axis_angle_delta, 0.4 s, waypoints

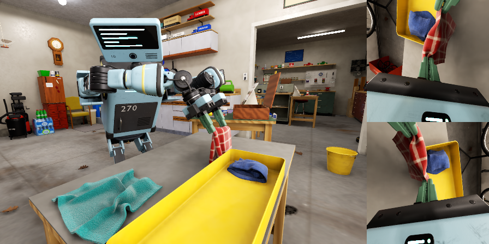R 689 84 155, 40 32 -86, 83 26 49, 2. L 646 188 157, 49 12 -86, -80 -32 -50, 2. Base. Camera 1165 -348 302, -83 54 -18, 55 84 -2

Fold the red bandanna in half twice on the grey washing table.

right position: -1.4 -0.5 -1.1; rotation: 0.00 0.00 1.00 0.5; gripper: 0.0
left position: -1.4 -0.5 -1.1; gripper: 0.0
base: 0.0 0.0 0.0
